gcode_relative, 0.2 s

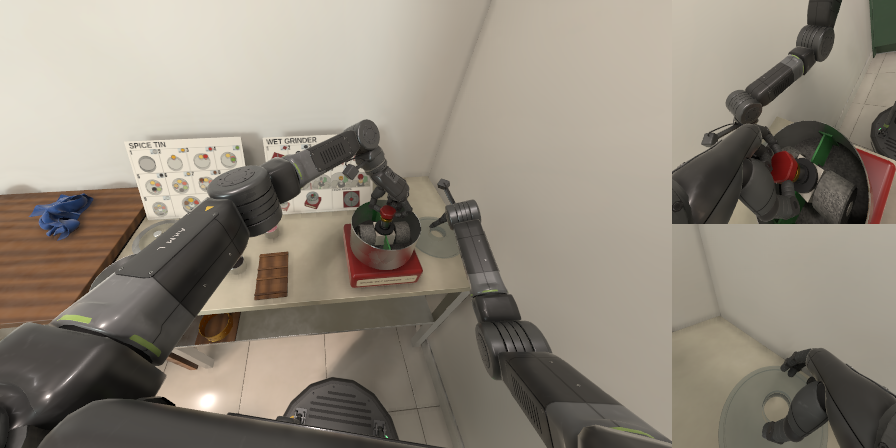R 659 -303 87, 39 24 -89, 51 -86 -1, 76, tips 15 1 125, 24 92 126, 6 92 126, -10 40 66, -22 39 60. L 537 -82 216, 0 0 -100, 31 95 0, 23, tips 16 -21 107, 17 -73 108, 6 -45 63, -10 -42 56, -22 -42 51. Base. Head 7 47. Camera 74 7 661, 68 8 -73, 12 -99 0

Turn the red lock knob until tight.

T1 G91 G1 X0.1 Y-0.3 Z-0.2 A0.0 B0.0 C0.0 S75.8
T2 G91 G1 X-0.4 Y0.2 Z-0.1 A-0.6 B0.1 C-0.9 S7.2
